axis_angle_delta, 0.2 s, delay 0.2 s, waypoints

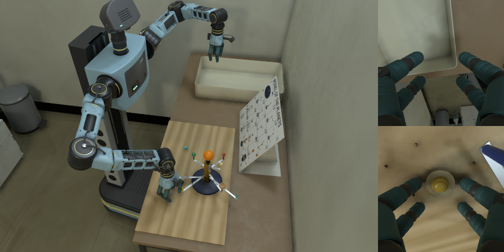R 414 -349 23, 8 -3 -100, 34 94 0, 46, tips 19 -31 131, 19 31 131, -19 31 131, -19 -31 131. L 387 370 272, 0 0 -100, 0 -100 0, 43, tips 19 30 131, 19 -29 131, -19 -29 131, -19 29 131. Base. Camera 738 -1008 1175, -24 66 -71, 94 34 0

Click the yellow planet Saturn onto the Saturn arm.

right position: -0.1 0.0 -0.1; rotation: 0.16 -0.29 0.94 0.8; gripper: 3.7; thumb: 0.0 0.2 0.0; index: 0.0 -0.2 0.0; middle: 0.0 -0.2 0.0; ring: 0.0 0.2 0.0
left position: 0.0 0.0 0.0; gripper: 4.3; thumb: 0.0 0.0 0.0; index: 0.0 0.0 0.1; middle: 0.0 0.0 0.1; ring: 0.0 0.0 0.1
base: 0.0 0.0 0.0
